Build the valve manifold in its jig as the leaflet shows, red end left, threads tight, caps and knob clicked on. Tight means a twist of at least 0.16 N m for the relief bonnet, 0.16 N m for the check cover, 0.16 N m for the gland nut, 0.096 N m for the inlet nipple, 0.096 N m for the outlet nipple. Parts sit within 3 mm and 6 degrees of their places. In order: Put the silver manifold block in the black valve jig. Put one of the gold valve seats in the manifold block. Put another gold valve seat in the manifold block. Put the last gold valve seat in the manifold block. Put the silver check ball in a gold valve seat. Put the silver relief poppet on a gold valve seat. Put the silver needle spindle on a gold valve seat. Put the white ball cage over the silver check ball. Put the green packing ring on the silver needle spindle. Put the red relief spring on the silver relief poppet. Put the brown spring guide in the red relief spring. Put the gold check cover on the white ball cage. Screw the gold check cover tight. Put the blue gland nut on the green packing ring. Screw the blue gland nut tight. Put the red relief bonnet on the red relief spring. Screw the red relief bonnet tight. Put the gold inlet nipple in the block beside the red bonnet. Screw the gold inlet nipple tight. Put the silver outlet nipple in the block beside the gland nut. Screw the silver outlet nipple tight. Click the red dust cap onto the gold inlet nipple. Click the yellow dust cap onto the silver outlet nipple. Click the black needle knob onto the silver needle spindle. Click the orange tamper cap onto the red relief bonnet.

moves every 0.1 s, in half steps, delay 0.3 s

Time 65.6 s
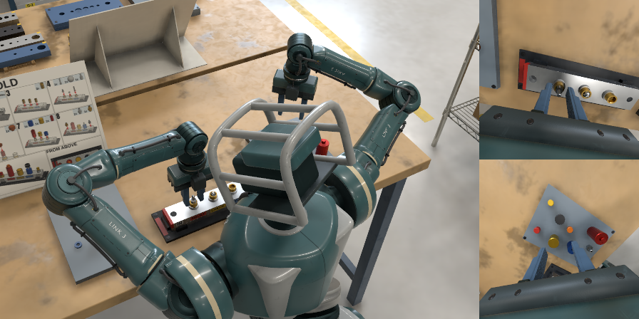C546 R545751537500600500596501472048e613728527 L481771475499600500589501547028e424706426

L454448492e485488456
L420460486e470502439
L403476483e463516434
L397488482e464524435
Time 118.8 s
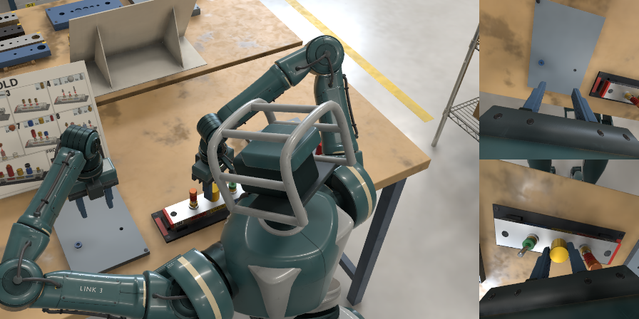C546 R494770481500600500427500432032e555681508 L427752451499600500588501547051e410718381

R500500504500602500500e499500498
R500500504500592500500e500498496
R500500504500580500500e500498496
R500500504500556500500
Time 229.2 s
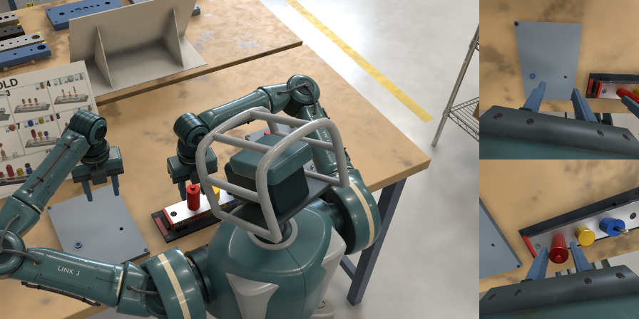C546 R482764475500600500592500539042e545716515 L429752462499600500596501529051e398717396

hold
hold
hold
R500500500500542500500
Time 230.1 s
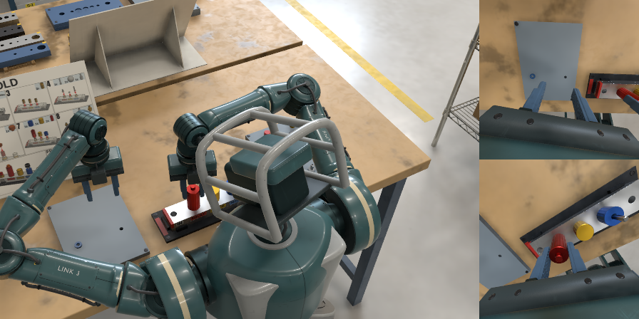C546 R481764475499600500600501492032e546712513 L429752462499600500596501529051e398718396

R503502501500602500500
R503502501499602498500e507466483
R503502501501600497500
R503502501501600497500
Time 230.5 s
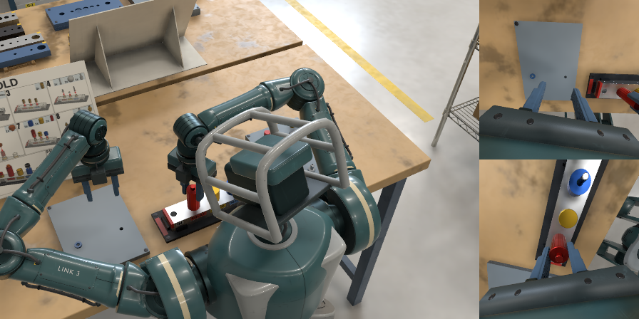C546 R481764475499600500574500433032e547706511 L429752462499600500596501529051e398718396

R503500501499600498500
R503500501499600498500
R503500501499600498500e505464475
R503500501499602498500
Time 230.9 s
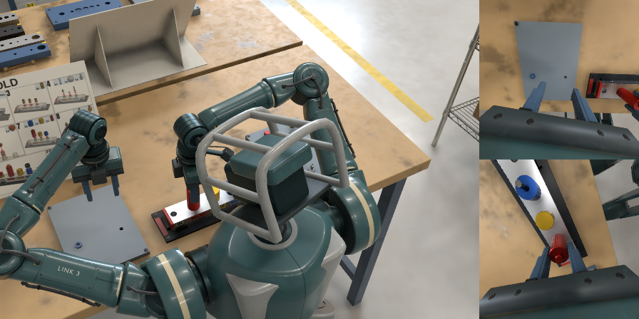C546 R481764475499600500508500400032e548699507 L429752462499600500596501529051e398718396

R503500501499600498500
R503500501499600498500
R503500501499600498500
R503500501499598498500
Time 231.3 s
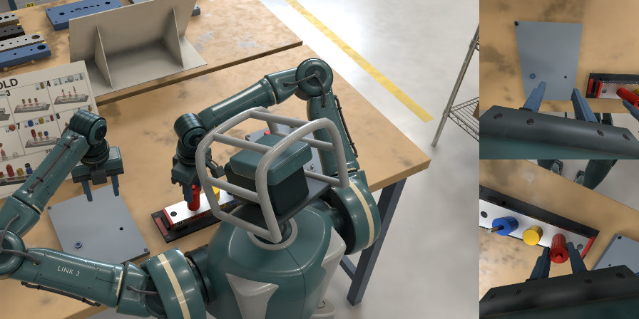C546 R481764475499600500438499422032e549692501 L429752462499600500596501529051e398717396

R503500501500586500500
R501500502500570500500e499474467
R501500502500552500500
R502500499500536500500
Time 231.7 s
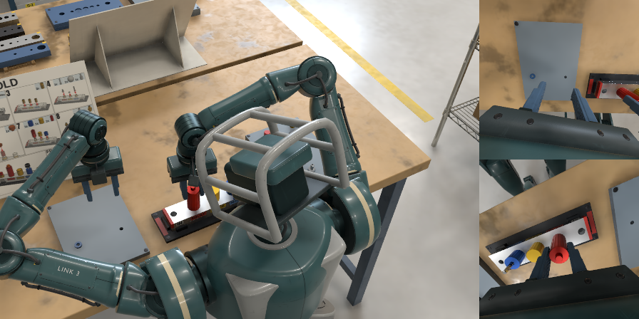C546 R481765475499600500402499482032e550686495 L429752462499600500596501529051e398717396

R502500499499520498500
hold
hold
R500500500500502500515
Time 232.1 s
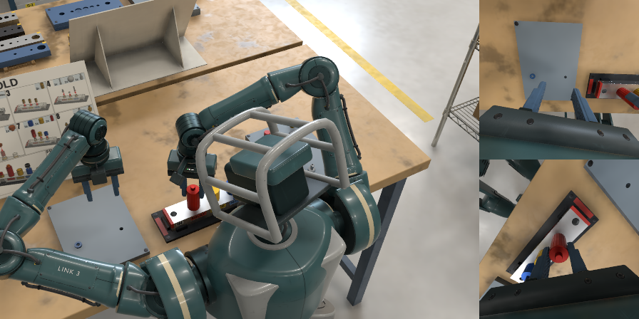C546 R481765475499600500401499515032e549683491 L429752462499600500596501529051e398718396

R500500500502502499510
hold
R500500500500500500500
hold
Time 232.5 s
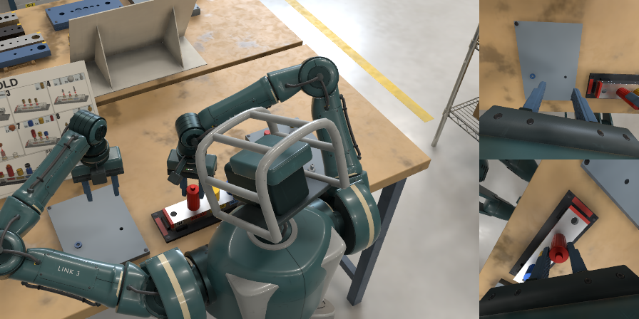C546 R481765475500600500401500517041e549683491 L429752462499600500596501529051e398718396

hold
hold
R500494500 L497500499
R500486500 L494500496
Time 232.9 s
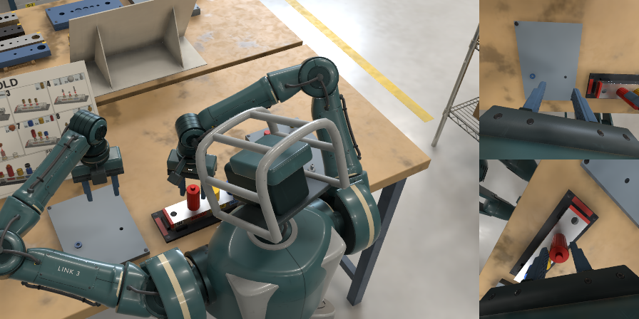C546 R481765475500600500402500517042e549683491 L429752462499600500596501529051e398718396

R500464500 L481500489
R505444502500496500500 L470500484
R529440513500478500500 L460500477
R558450527500456500495 L454500476
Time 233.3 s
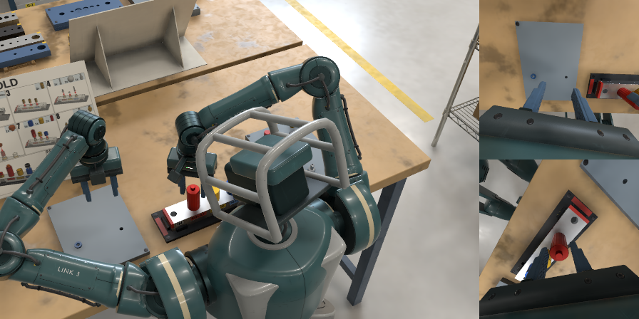C546 R482761475500600500402500517042e551682491 L427752461499600500596501529051e398718395

R578468535500444500500 L457500477
R586484538500438500500 L463500480
R587496540499436498500 L471500486
R587502540499436498500 L479500490
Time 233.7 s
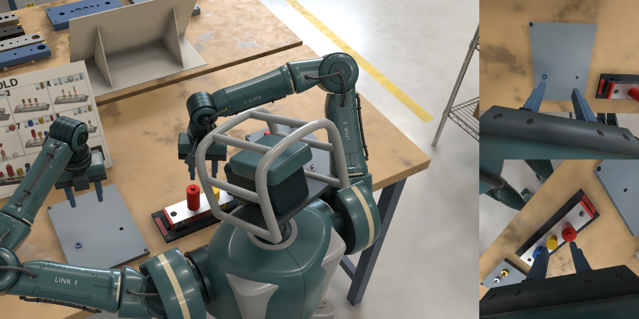C546 R492750480499600500401499490037e565683495 L418752456499600500596501529051e397722388

R587508540501436497500e590542529 L489500492
R587510540502436499500e591546522 L496500496
R586514538500436500500e589554518
R586520538499436498500e589562514
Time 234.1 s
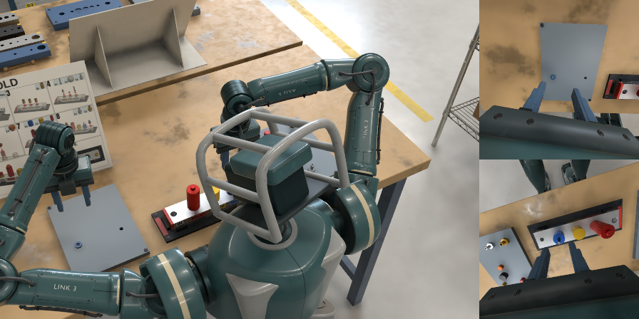C546 R511750488500600500417500445037e584691504 L414752454499600500596501529051e396724385

R586524538499438498500e585566505
R584530539500438500500e583570497
R579536537502440499500e576568491 L500498500
R575544534502444499500e571570485
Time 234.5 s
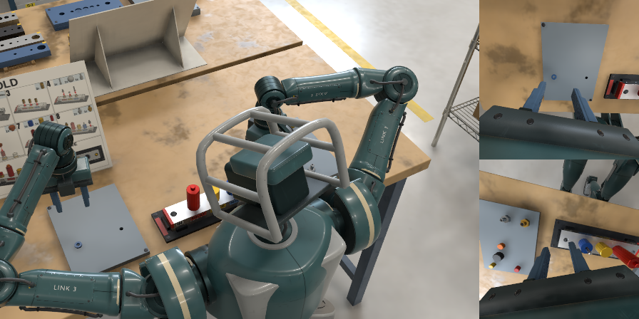C546 R530754497499600500451499413037e604704506 L413752454499600500596501529051e396724385

R561548528499456498500e559562484
R546550520499468498500
R523544511502480499500
R509534505502490499500
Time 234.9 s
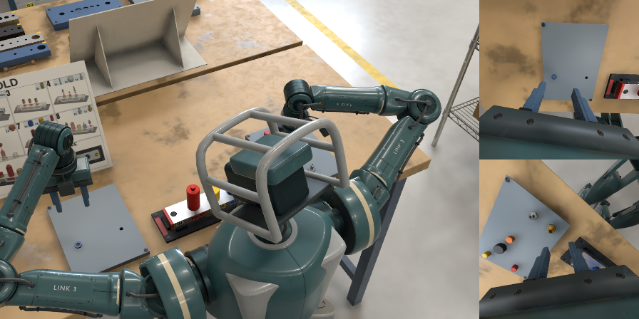C546 R545763504499600500489500401037e620719503 L413752454499600500596501529051e396724385

R504522503
R503510501
R500504500
hold
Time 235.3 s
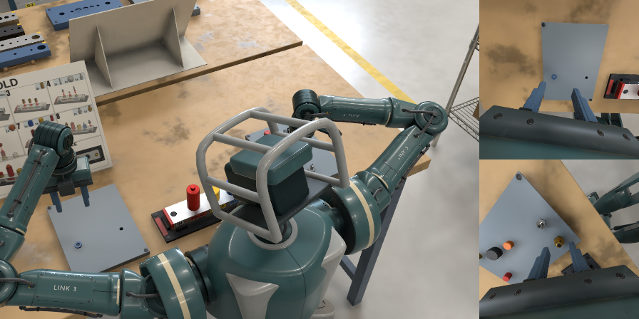C546 R549771506500600500499500400037e623725502 L413752454499600500596501529051e396724385

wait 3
R500502500
R500508500
R499522498
R499532498
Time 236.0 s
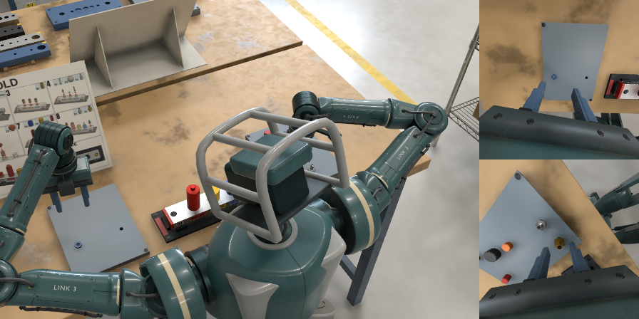C546 R549772506500600500498500400037e623725502 L413752454499600500596501529051e396724385

R500534500
R500528500
R500518500
R500508500
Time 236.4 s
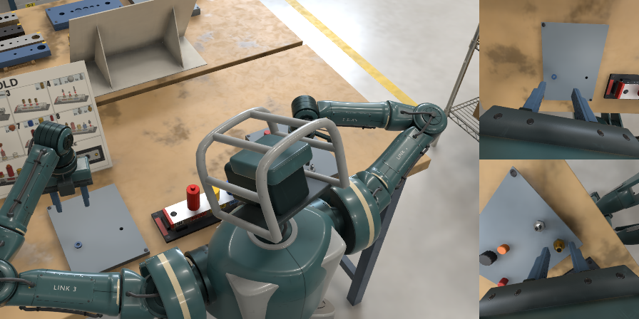C546 R549777505500600500498500400037e623727503 L413752454499600500596501529051e396724385

hold
hold
R500500500500500500463
hold
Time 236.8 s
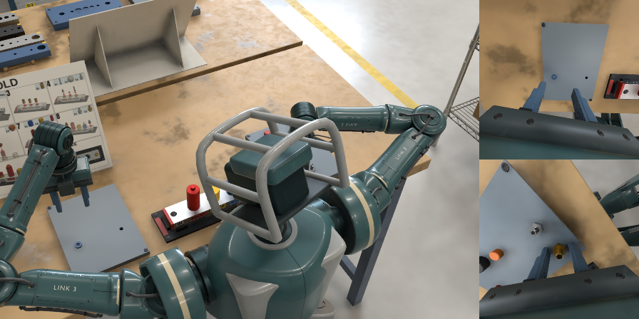C546 R549780505500600500498500400037e623728503 L413752454499600500596501529051e396724385

hold
hold
hold
hold
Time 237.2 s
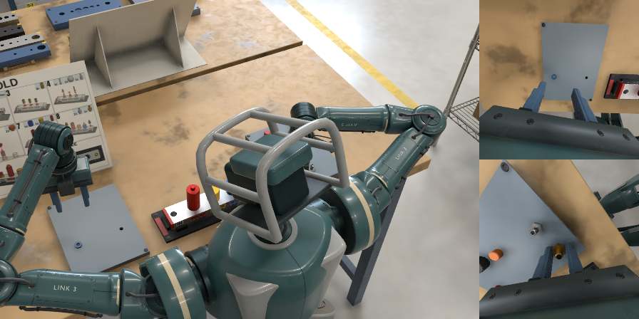C546 R549780505500600500498500400022e623728503 L413752454499600500596501529051e396724385

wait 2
R500496500
R500486500
R494464496500494500500
R485444492500486500500e482466504
R466432486500472500500
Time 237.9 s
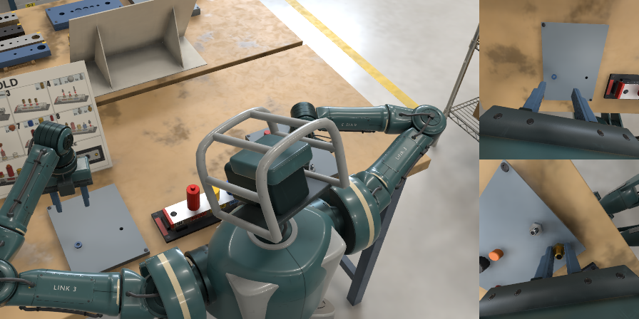C546 R549779505500600500498500400021e623727503 L413752454499600500596501529051e396724385

R448428477500458500500
R436430469498450501500
R430436467498444501500
R429442466500440500500e423444516
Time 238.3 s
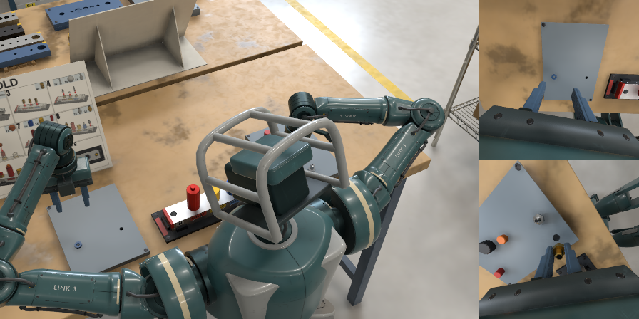C546 R544767503500600501514501401021e616718506 L413752454499600500596501529051e396724385

R427448465500440500500e421448512
R424452464498438501500e418456509
R424456464498438501500
R422460465501436502500
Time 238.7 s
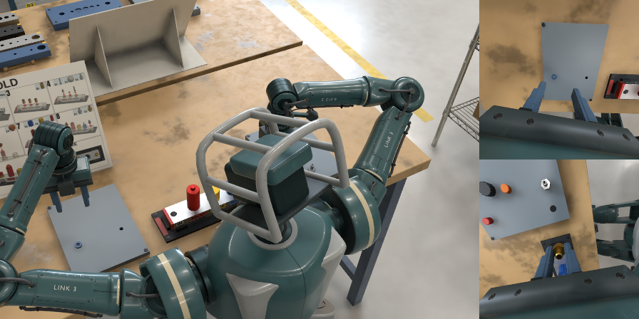C546 R529754496500600501554500416021e599706509 L413752454498600500596501529051e396724385

R421464463501436502500
R421470463500434500500
R419476462498434501500e408486494
R419484462498434501500e408492490
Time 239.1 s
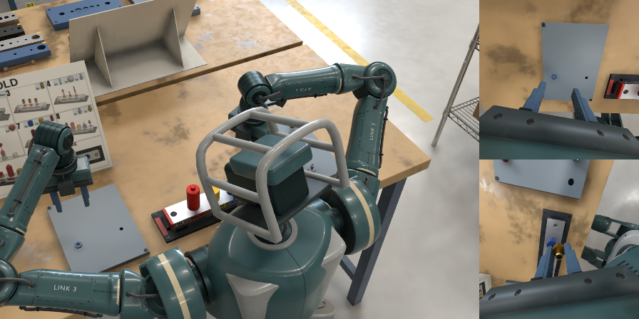C546 R510743487500600501589500455021e580700511 L413752454498600500596501529051e396724385

R419492462500432500500e407500488
R419504462501432502500e409510487
R419516462501434502500e411516486
R424536464501438502500e418526487
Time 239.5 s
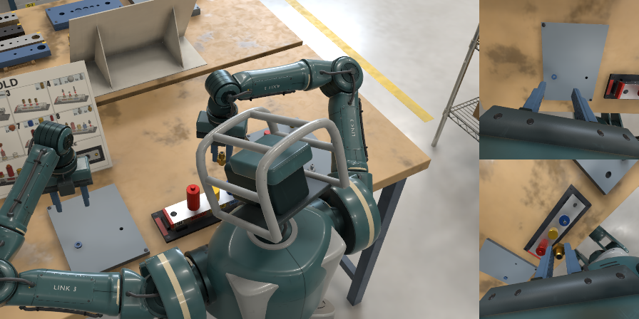C546 R495739480500600500600500498021e559698509 L413752454498600500596501529051e396724385

R430556467500442500500e426534490
R445574474498454501500e442540495
R460582482498466501500
R477582489501480502500
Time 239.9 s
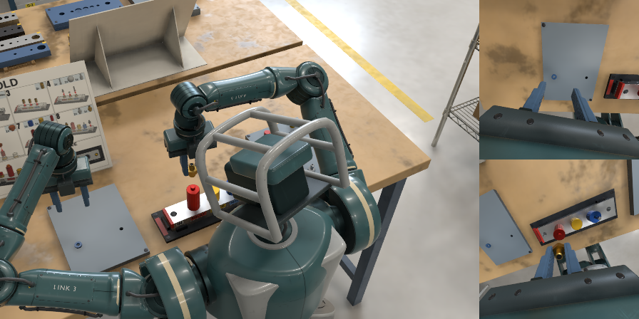C546 R478745472500600500590500544021e540703506 L413752454499600500596501529051e396724385

R488572493501488502500
R496554496
R497538499
R500522500
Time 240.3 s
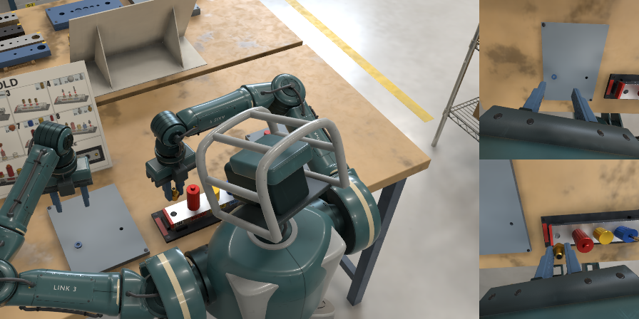C546 R470762468500600500577500563021e533712507 L413752454499600500596501529051e396724385

R500510500
hold
hold
hold
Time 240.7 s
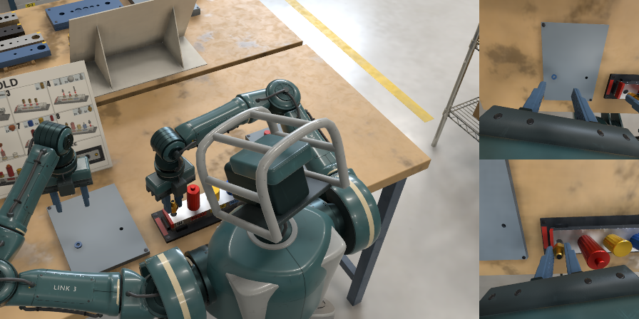C546 R469769468500600500576500564021e533715508 L413752454499600500596501529051e396724385

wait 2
R500504500
R501508502
R501514502
R500518500
R500514500
